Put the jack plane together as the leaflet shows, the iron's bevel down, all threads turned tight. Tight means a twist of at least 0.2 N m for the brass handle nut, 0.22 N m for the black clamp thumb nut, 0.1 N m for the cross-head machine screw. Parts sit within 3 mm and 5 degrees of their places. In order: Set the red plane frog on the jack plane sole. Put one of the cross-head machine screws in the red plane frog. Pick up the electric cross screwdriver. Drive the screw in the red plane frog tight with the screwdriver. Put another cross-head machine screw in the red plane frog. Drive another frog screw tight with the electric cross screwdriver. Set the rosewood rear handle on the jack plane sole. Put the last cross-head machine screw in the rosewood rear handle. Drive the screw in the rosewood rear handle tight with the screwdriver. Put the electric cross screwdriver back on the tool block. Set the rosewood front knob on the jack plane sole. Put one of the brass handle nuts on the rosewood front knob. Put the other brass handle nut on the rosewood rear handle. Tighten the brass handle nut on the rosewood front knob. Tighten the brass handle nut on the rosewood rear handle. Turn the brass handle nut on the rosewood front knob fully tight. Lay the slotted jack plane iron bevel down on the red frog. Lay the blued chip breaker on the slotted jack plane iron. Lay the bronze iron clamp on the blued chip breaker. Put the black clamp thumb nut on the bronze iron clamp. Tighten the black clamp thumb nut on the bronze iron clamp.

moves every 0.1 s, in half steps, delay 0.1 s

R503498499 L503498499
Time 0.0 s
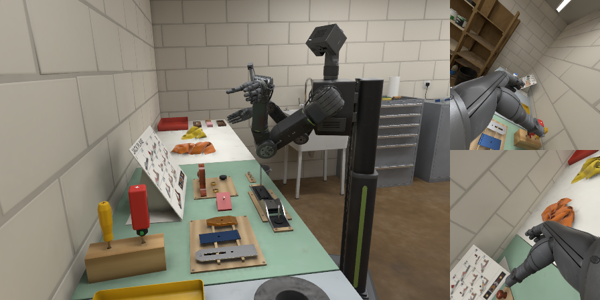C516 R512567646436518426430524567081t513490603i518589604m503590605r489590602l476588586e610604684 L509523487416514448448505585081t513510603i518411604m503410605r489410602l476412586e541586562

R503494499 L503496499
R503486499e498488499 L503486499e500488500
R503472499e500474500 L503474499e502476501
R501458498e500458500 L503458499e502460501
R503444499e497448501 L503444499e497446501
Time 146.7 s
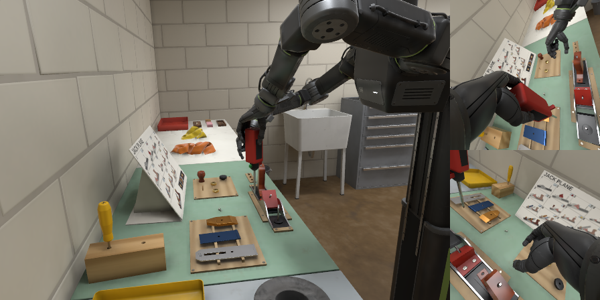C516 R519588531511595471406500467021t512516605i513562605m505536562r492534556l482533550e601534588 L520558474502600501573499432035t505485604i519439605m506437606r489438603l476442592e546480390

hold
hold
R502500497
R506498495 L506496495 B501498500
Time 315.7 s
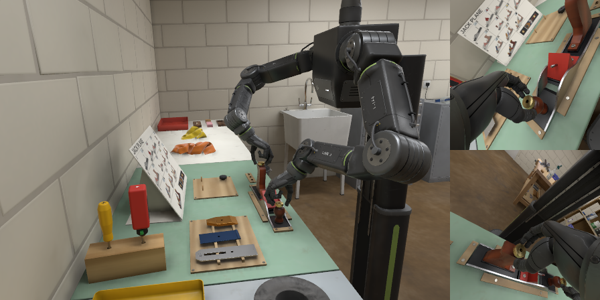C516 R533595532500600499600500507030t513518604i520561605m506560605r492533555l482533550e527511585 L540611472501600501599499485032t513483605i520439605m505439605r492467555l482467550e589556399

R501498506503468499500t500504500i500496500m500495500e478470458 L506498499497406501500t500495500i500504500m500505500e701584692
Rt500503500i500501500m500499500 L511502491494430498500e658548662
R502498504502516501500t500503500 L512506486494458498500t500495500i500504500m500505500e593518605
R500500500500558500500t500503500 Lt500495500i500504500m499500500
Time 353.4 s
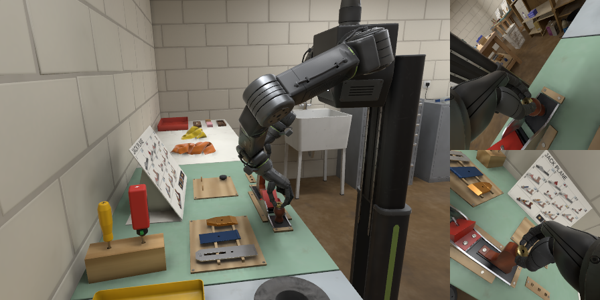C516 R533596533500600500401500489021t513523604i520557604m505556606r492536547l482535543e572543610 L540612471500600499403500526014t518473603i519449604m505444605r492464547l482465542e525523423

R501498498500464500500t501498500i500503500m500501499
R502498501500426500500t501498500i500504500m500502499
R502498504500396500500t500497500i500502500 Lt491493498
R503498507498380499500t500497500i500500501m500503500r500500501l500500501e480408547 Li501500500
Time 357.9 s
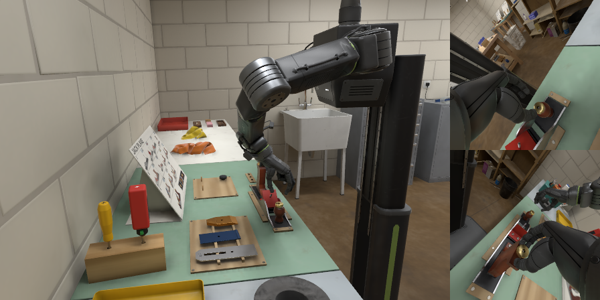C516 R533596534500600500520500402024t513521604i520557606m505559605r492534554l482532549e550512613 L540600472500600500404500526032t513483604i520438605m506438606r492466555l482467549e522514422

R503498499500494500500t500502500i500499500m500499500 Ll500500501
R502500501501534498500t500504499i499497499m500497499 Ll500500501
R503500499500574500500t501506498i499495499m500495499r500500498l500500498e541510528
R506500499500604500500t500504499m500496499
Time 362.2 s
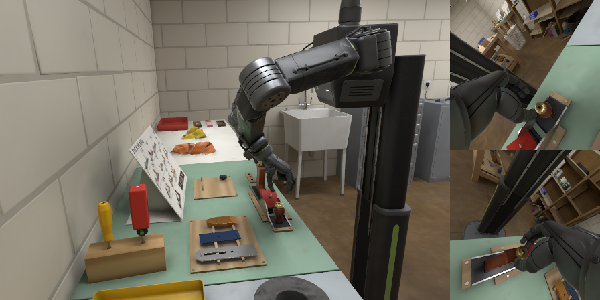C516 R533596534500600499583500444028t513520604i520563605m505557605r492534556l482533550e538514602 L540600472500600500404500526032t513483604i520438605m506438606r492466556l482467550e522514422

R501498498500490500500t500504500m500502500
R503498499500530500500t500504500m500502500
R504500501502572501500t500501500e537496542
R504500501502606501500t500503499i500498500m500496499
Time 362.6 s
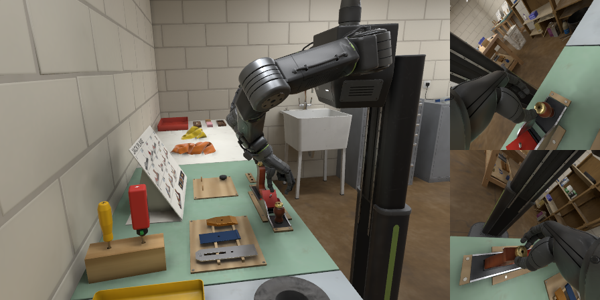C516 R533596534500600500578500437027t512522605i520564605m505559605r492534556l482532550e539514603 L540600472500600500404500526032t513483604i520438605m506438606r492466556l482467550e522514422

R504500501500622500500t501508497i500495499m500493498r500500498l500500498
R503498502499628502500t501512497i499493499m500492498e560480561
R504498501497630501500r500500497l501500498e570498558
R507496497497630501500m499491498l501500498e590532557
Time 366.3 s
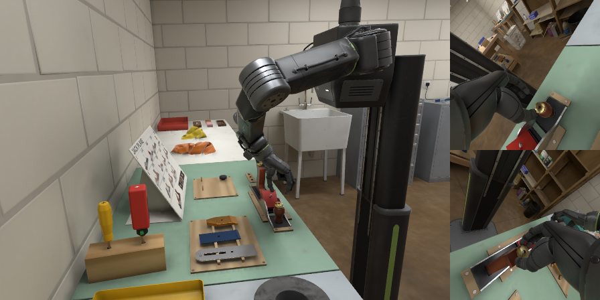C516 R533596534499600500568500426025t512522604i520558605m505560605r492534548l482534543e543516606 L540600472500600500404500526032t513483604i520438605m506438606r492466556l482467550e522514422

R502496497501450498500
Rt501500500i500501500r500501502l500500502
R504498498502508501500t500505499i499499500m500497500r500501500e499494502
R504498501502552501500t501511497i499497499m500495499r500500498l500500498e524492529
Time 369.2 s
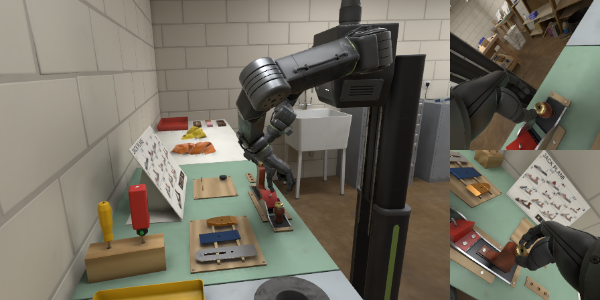C516 R533596534500600500401500488023t513524604i521559606m506560605r491536547l482535542e573543611 L540600472500600500404500526032t513483604i520438605m506438606r492466556l482467550e522514422

R506478499499498509500t500494500i499504500m500505500r500500501l500500501
R506470499498500520500t500494500i499503499m500503500r500500503l500499503
R507470500496500534500t500495500m500501500r500499503l501497503
R508470498495500543500m500498500r500498505l500499503
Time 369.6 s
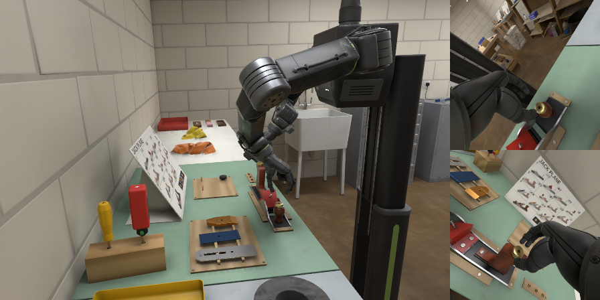C516 R533592534491600499401491488032t513518604i520562605m506564605r491535549l482534545e575543612 L540600472500600500404500526032t513483604i520438605m506438606r492466556l482467550e522514422

R510470500494500547500r500499503e553512507
R508472498494500544500t500499500r500500503l500500502e560516505
R508476498494500540500r500501503e561516503
R508482498496500531500r500500502e550512501
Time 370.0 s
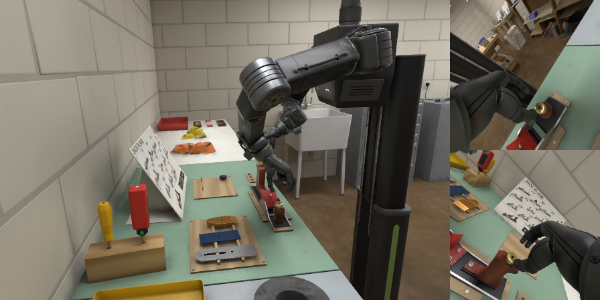C516 R534587534468595496406468489033t513517604i520563605m506562605r491534553l482533547e583544613 L541600472500600500404500526032t513483604i520438605m506438606r492466556l482467550e522514422

R506488499499500523500r500500502l501500501e537510499
Rl501500501e523506499
R503496499l500500501
Rr500499501l500500501
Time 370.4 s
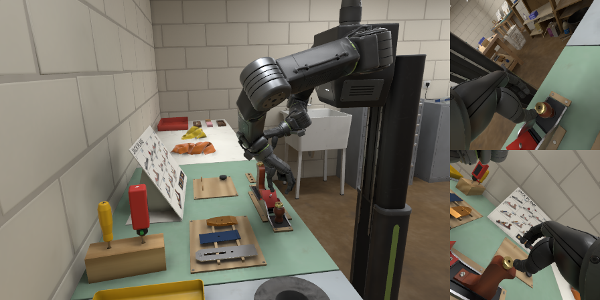C516 R534586534459591495410458489033t513517604i520563605m506562605r491534555l482533548e588546613 L540600472500600500404500526032t513483604i520438605m506438606r492466556l482467550e522514422

Rm500501500l500500501
hold
Rl501500501
Ri500500501
Rt500494501i499507502m499492496
Rt500485502i496516502m498482485
Rt500477500i494522499m499476469
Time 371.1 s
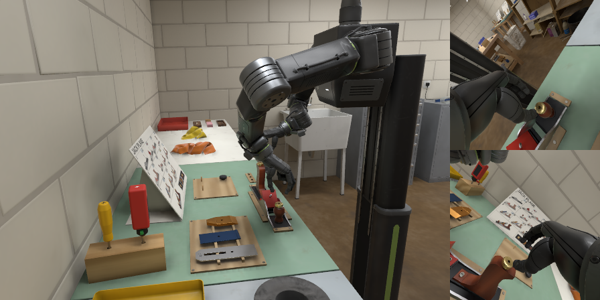C516 R534586534458591495410458489038t513511605i519570607m504554600r491533556l482533550e588546613 L540600472500600500404500526032t513483604i520438605m506438606r492466556l482467550e522514422

Rt500479498i495519497m501483464
Rt500486497i496511497m501492477
Rm501499489
Rm500500495
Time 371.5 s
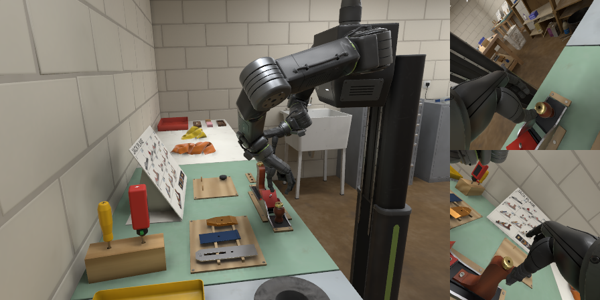C516 R534586534458591495410458489060t512490603i513588604m505537566r491533556l482533550e588546613 L540600472500600500404500526032t513483604i520438605m506438606r492466556l482467550e522514422

hold
R501500498498498499500t500504501i499495501 L502498501500498500500
R500500500495498497500t500510501i499489501 L501496503500494500500
R499500502488494492500t500513501i500488501 L500492507500484500500
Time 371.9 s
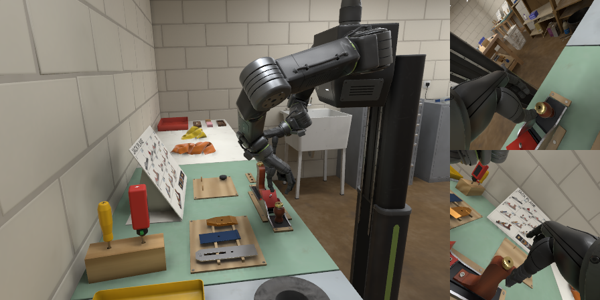C516 R534586534459591494410459489054t513493604i512583606m505537562r491533556l482533550e588545613 L540600472500600500403500526032t513483604i520438605m506438606r492466556l482467550e522514422

R498498503480490486500t500513500i500491499 L501488513500474500500
R497500505473486479500t500512500i500491499 L499484519500464500500
R497500505468484476500t500512500i500489500 L499480523500456500500
R497500508465482473500t500505500i500495500 L499478526500452500500
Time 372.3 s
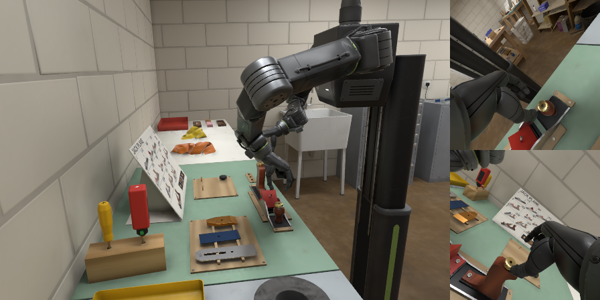C516 R533586534469593480407466488032t513509604i512569605m505537562r491533556l482533550e587539618 L540598475500600500400500509032t513483604i520438605m506438606r492466556l482467550e523514420

R495500507465482473500t501513499i501488499m500500498r500500498l500500499 L499478526502450501500e508492478
R497500505464482471500t500502500i500497500m500499500r500500499l500500501 L499478526502450501500
R497500505464482471500t500502500i500497500l500500501 L497478525500450500500
R497500505464482471500t500505499i500494499l500500501 L497478525500450500500
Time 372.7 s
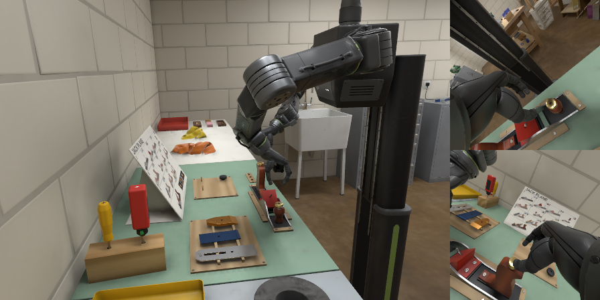C516 R533586534486591460404478484021t513516604i513562605m505536562r491533555l482533550e587529623 L540594479500600500402500481032t513483604i520438605m506438606r492466556l482467550e524512416

R495502507463482472500t501516496i502483496m500500498r500501498l500500498 L497478525500450500500
R495502507463482472500t500500501i500501500m500501500r500500501l500500499 L499478526502450501500
R497502505463482472500t499495501r500500501 L499478526502452501500e508490481
R497502505463482472500t499491502l500500501 L499478526502452501500i500501500m500501500e507488483
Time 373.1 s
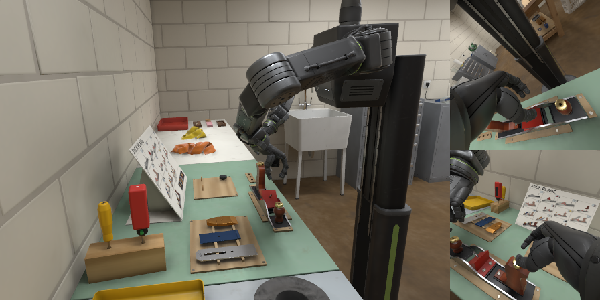C516 R533587534505582442403489477015t513520604i513558604m505537562r492533555l482533549e585523625 L539591484499600499411499455032t513483604i520438605m506438606r492466556l482467550e526511413

R495504504462482474500m500500501 L498478528501452498500e505486486
R495506504461484476500 L498480530501450498500e504486488
R495510504460488477500 L498482535503450499500
R495514504460490477500 L497484539502450501500
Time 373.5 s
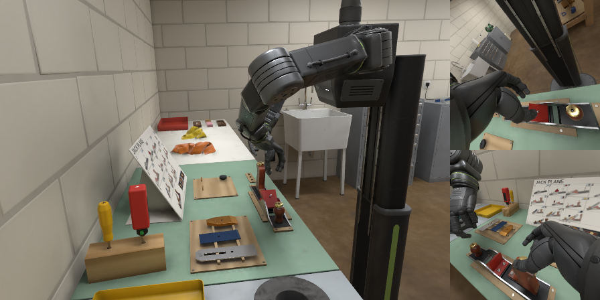C516 R532587535521566428405497470021t512516605i513562605m505537563r492534556l482533550e579519625 L538588489500600499426500433031t513483604i520439605m506439605r492466556l482467550e526509411

R498520503459490479500 L496486548502450501500
R501524503458492480500 L496488555500450500500
R501526503455492481500 L497490561500450500500e478484539
R501526503455494484500 L495492564502450501500e475480546
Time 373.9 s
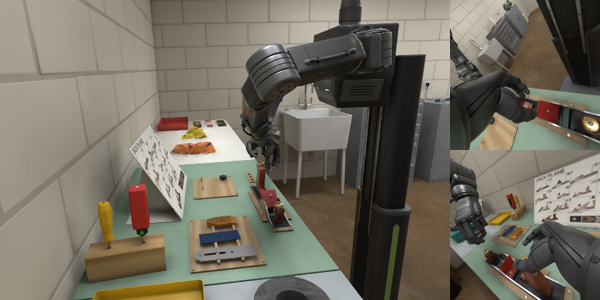C516 R532590535531544416406500465021t512516605i513562605m505537563r491534556l482533550e573522623 L537586497500600499447499415031t513483604i520439605m506439605r492466556l482467550e524507414

R502524501460496484500 L496492565502452501500
R502520501466496489500 L496490565502452501500
R503514499477498491500 L498492567502452501500
R502508497485498494500 L498492567502450501500
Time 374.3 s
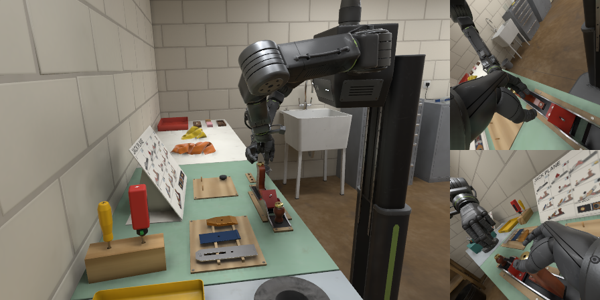C516 R532593535536524410407500463021t512516605i513562605m505537563r491534556l482533550e569528619 L536585508500600499471499404031t513483604i520439605m506439605r492466556l482467550e521506421

R502504497 L495492567502450501500
L493490566502448501500
L492492568502448501500
L492492568502448501500
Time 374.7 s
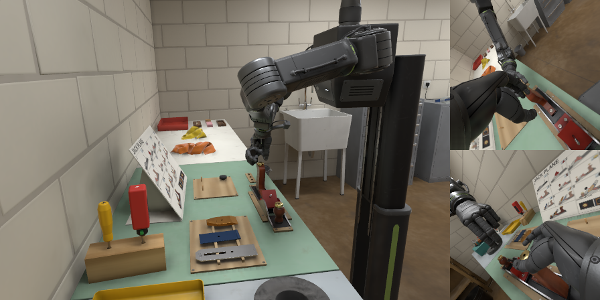C516 R532594535537520409407500463021t512516605i513562605m505537563r491534556l482533550e569530618 L535584518500600499498499400031t513483604i520439605m506439605r492466556l482467550e521516426

L492492568502450501500
L493492563503452502500
L495492557502454504500
L495494545501462503500
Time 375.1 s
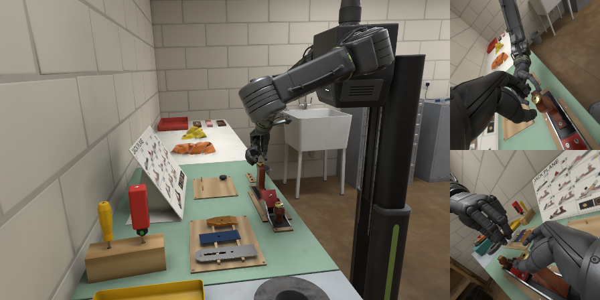C516 R532594535537520409407500463021t512516605i513562605m505537563r491534556l482533550e569530618 L534583529500600500524500403031t513483604i520439605m506439605r492466556l482467550e523526434

L496494534501472503500
L498496520502482501500e501510527
Le500504514
hold
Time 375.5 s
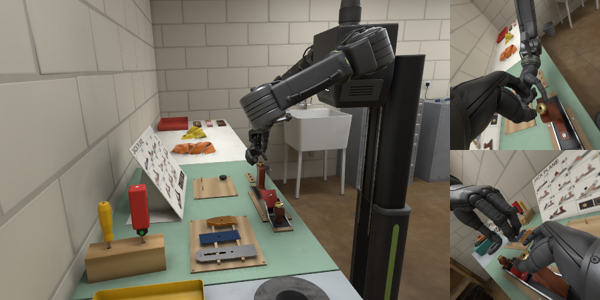C516 R532594535537520409407500463021t512516605i513562605m505537563r491534556l482533550e569530618 L533582534500600500537500407031t513483604i520439605m506439605r492466556l482467550e523529439

hold
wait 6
R502498497 L502500494
hold
R501498496
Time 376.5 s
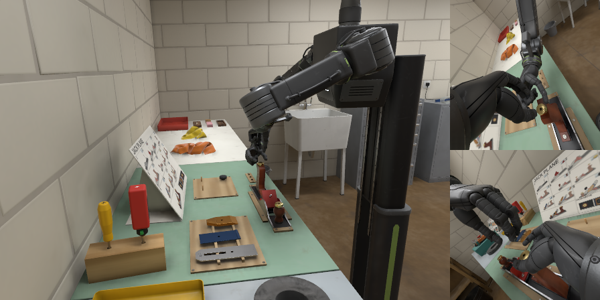C516 R532594535537520409407500463021t512516605i513562605m505537563r491534556l482533550e569530618 L533582534500600500537500407031t513483604i520439605m506439605r492466556l482467550e523529439

hold
hold
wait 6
R503500499 L501506498
R504504498 L501514498
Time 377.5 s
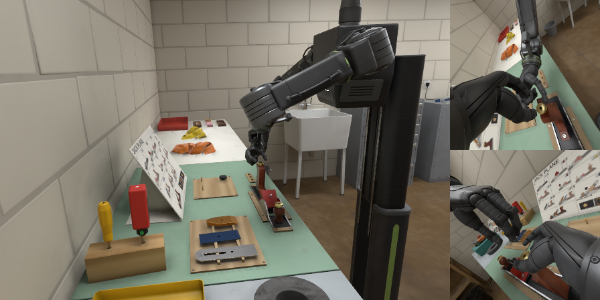C516 R532594535537520409407500463021t512516605i513562605m505537563r491534556l482533550e569530618 L533582534500600500537500407031t513483604i520439605m506439605r492466556l482467550e523529439

R504510498 L502530497497498501500
R502514497 L502542497
R502518497 L502550497
R502518497502498501500 L501550498
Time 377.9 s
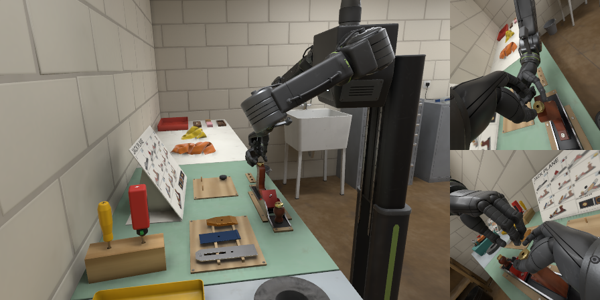C516 R532596535537520409407500463021t512516605i513562605m505537563r491534556l482533550e568531617 L533588533500600499538499407031t513483604i520439605m506439605r492466556l482467550e525532439

R502514497 L499542497
R501510498 L502534497
L502524497
L502518497
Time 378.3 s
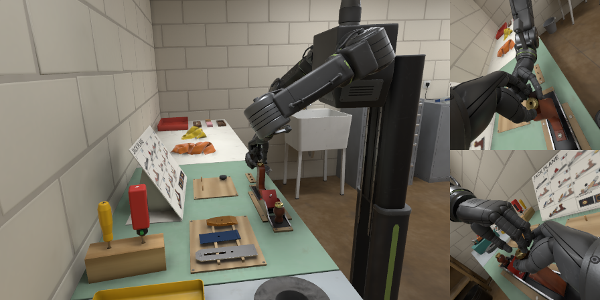C516 R532598535537521410408500462021t512516605i513562605m505537562r492534556l482533550e568532616 L533594533500600499538499407031t513483604i520439605m506439605r492466556l482467550e526535440

hold
hold
hold
Rt501504500i500499501 Lt500498500i500503500m500503500
Rt501507500i500496501 Lt500495500i500505500m500505500
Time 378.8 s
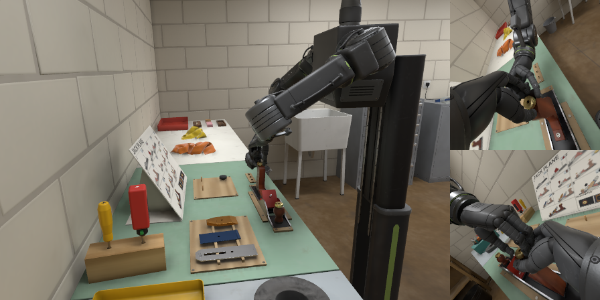C516 R532598535537521410408500462020t512517605i513562605m505537562r491534556l482533550e568532616 L533596533500600499538499407030t513483604i520440605m506440605r492466556l482467550e527536439

Rt500506500i500496500 Li500505500
Rt500505500i500494500 Lt500496500i500505500m500505500
Rt500505500i500494500 Lt500496500i500505500m499500500
Rt500499500i500495500 Lt500496500i500501500
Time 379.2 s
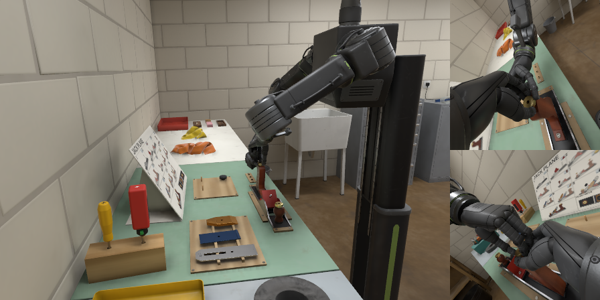C516 R532598535537521410408500462012t513522605i513557606m505537562r491534556l482533550e568532616 L533596533500600499538499407021t513478604i520445606m505444606r492466556l482467550e527536440

Rt500506498i500494498 Lt500495499i500503499m500504499
Rt501518494i502483494m500500498r500500498l501500498 Lt501484495i499509497m500510497r500500498l500500498
Rt503529488i505473488m500500497 Lt502479493i498512496m500512496
Rt503530487i505471487r500500497 Lt502480493i498512496m500511495r500500497l501500498
Rt503530487m500500497l501500498 Lt502479492i498513496m500512495l501499498
Rr500500498 Lt502478492r500500498
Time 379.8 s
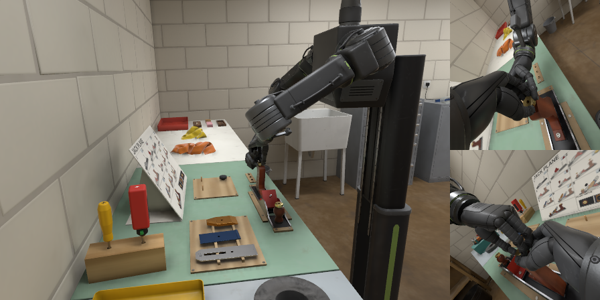C516 R532598535537521410408500462009t513524604i514555605m505537559r492533553l483533547e568532616 L533596533500600499538499407018t513476604i520446605m506445605r492466553l482466547e527536440

R503500499500502500500m500500497r500500498l500500498 Li498513496m499513495r500500498l500500498
R506500499500510500500r500500498l500500498 L501498498500510500500t503477491r500500498l500500498
R507500500500520500500 L501498498500520500500t503476491r500500498
R507500500500528500500m500500498r500500498l500501498 L502498497500528500500t503475490i498513495r500500498l500500498
R507500500500534500500 L502498497500532500500i498514495r500500498e479460505
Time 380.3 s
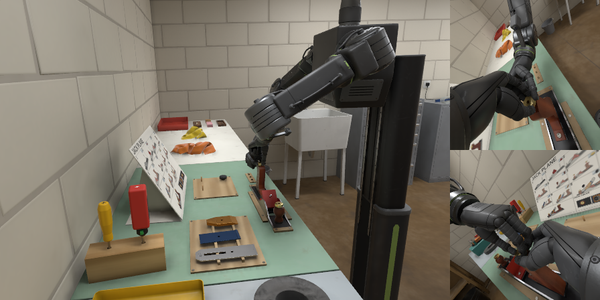C516 R532598535532521408405500467010t513524604i514555605m505538556r492533551l482533545e571533617 L533596533500600499532499405017t514476604i520446605m505446605r492466550l482466545e526534440

R510500500498534499500 L502498497500534500500t502474489m500513494r500499498l500499498
R508500498498536499500m500500498r500501498l500501499 L501498498501534498500
R508500498500536500500 L504498498501534498500t501473488i497515494m500514493
R509500497500536500500 L504498498501534498500t500472487i497516494r500499499
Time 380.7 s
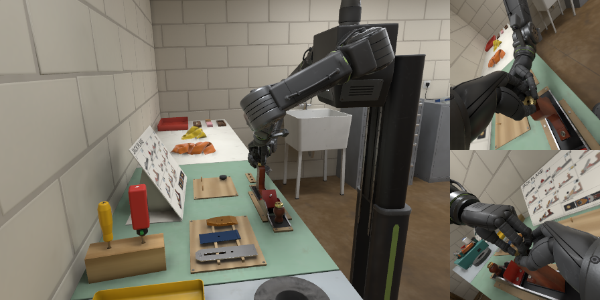C516 R532598535515521403401500485010t512524604i514555605m505538554r492534549l482534544e578534619 L532596533500600499515499401016t516476604i521446605m504447605r492465548l482465543e522528441

R509500497499536502500 L504498498500534500500
R508502496499534502500e536518498 L504498498500534500500t498472488
R508500496499536502500t505529488i504470486m500500499r500501499l500500499e532518495 L504498498500534500500e484460523
R507500493500534500500e531518494 L504498498500532500500e489470519
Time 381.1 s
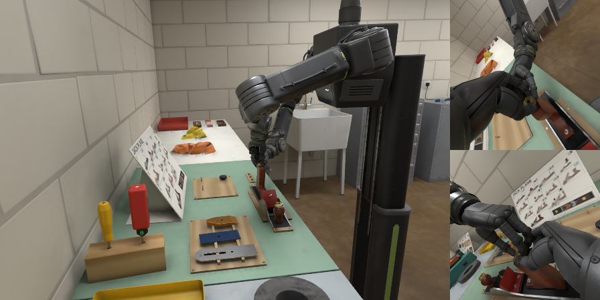C516 R533598535496521402400499504009t512525604i514555605m505538554r492534548l482535543e585537619 L532596533500600499496499400016t517475604i522446605m503447605r492465547l482465543e520521443

R506500492500526500500 L502498497500524500500
Lt496472487r499499499
hold
hold
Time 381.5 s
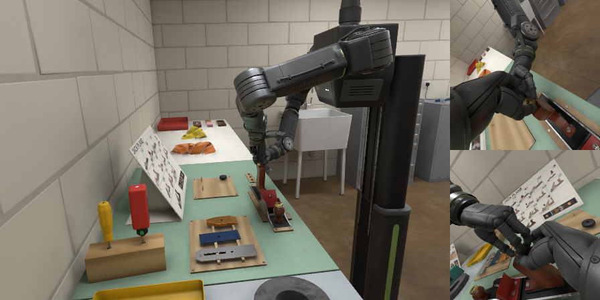C516 R533598536484521404401499517009t513525604i513555605m505538553r492535547l482535543e588538618 L533596534500600499484499401015t517475604i521448605m504447605r492464547l482465543e519518445

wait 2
Rt502515495i502485495 Lt496485495i498507498m501507497
Rt500501500i500499500 Lt499500500i500501500m500501500
Rt500499500i500501500 Lt500501500i500499500m500499500
Rt500499500i500501500 Lt500501500i500499500m499499500
Rt500499500i500501500 Lt500501500i500498500m500498500
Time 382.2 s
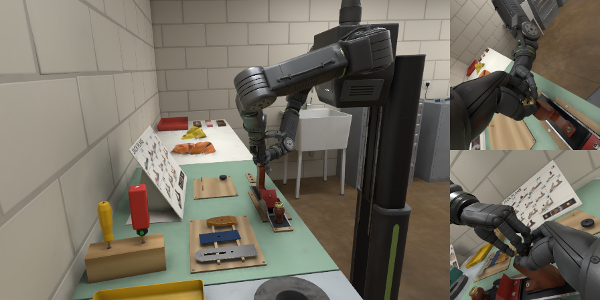C516 R533598535483521404401499517012t512523604i512557606m505538553r492535547l482535543e588539618 L533596533500600499483499401019t518477604i521446605m504445605r491464547l482465543e519518445

Rt500498500i500502500 Lt499502500i500498500m500498500
Rt500495500i500505500m500499504r500499503l500499503 Lt498506500i499493500m501494500r500501503l500500502
Rt500495500m500500505 Lt496505500i499493499l500501503
Ri500502500m500499509r500499506l501499505 Li499495500m501497500r500502506l500502505
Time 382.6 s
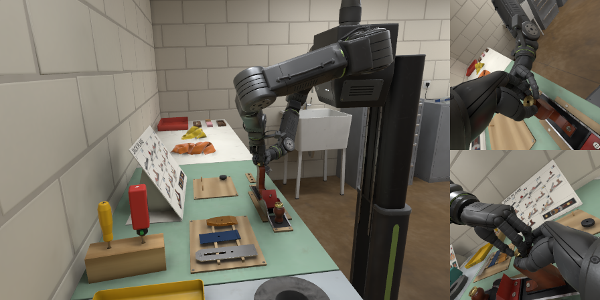C516 R533598535483521404402499517017t512519604i512560606m505537554r492534548l481534544e588539618 L532596533500600499483499401027t517481604i521441606m504441605r491465548l482465544e519518445

Rt500499500m500500507l501499503 Lt497501500i499499500r500500504
Rl500500501 Lr500500503l500500503
Rm500501507r500500502l500500501 Lr500500502l501500501
R499500494500490500500m500501507r500500502l500500501 L502500497500492500500l501500501
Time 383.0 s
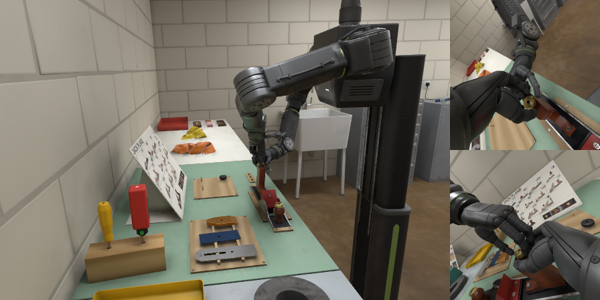C516 R533598535483521404402499517019t512517604i512562606m505536559r492534553l482533547e588538618 L533596533500600499483499401031t513483604i520439605m505439605r491465553l481467548e519518445

R496500495500476500500m499501508l501499502 L502500497500476500500l501500501
R495500494500462500500l500499502 L502500497500462500500r500500501l500500501
R492502494500454500500m499502507l500500502 L501500498500454500500m500499500l500500501
R492502494498450499500 L499500497500450500500
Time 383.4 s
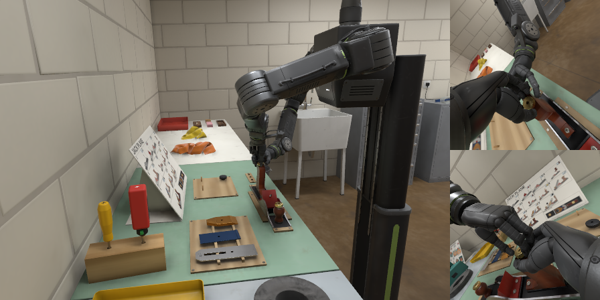C516 R533597535495521402400499505019t512517604i512562606m505535563r492534555l482532549e583536619 L533596533500600499496499400030t513483604i520439605m505440605r491466554l482467549e521524442

R492502494500448500500 L499500497500450500500m501497500r500501501
R491502492501446498500 L499500497502448501500m501497501
R491504492501446498500 L501500498501448503500
R493502493501454498500m500502502 L501500498501456503500m500496501
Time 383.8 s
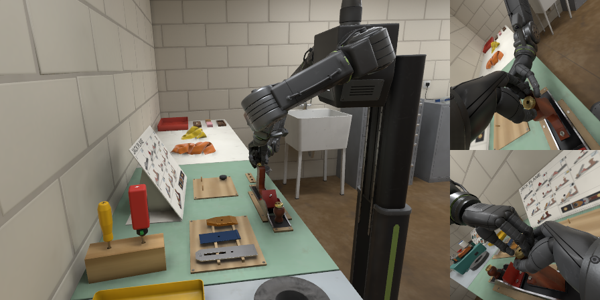C516 R532598535521521405402499478019t512517604i513562606m505536566r492534555l482533550e573533617 L533596533501600499523499403030t513483604i520439605m505441604r491466555l482467550e526534439

hold
Rm500502501 Lm500495501
Rm500502501r500500501
Rm500501501 Lm500495502
